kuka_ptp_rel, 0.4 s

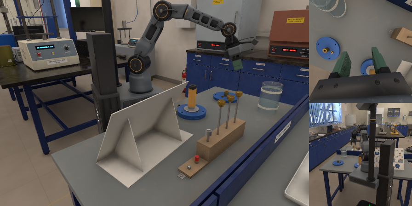R joints 42 23 89 0 48 -1, 464 -364 1108, 26 -23 -94, -66 -75 0, 51. Torso joints 539. Base. Camera -343 -1079 1334, 38 84 -39, 90 -43 -3

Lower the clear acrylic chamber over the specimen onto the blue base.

PTP_REL {A1 -0.06, A2 0.10, A3 -0.11, A4 -0.06, A5 0.03, A6 0.09}
SET_base({forward 8.8, left 0.0, turn_left 0.23})
